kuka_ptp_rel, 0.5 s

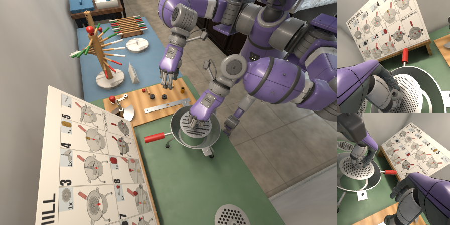R joints 133 45 -84 108 -106 74 -133, 561 -103 1007, 0 0 -100, 95 32 0, 40, tips 15 19 125, 24 74 125, 6 74 125, -10 40 66. L joints 128 32 -87 99 60 -84 72, 601 73 961, 0 1 -100, -100 -7 0, 14, tips 15 -31 124, 24 -59 125, 6 -61 125, -10 -43 55. Torso joints 337. Base. Camera 874 219 1448, -38 -41 -83, -74 67 0

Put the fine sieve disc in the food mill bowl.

R: PTP_REL {A1 -0.29, A2 0.02, A3 -0.16, A4 0.08, A5 -0.24, A6 -0.21, A7 0.11}
R: GRIP(39.6)
L: PTP_REL {A1 -4.64, A2 0.08, A3 -4.10, A4 0.81, A5 -5.36, A6 4.22, A7 3.48}
L: GRIP(0.0)
SET_torso({t1 2.3})
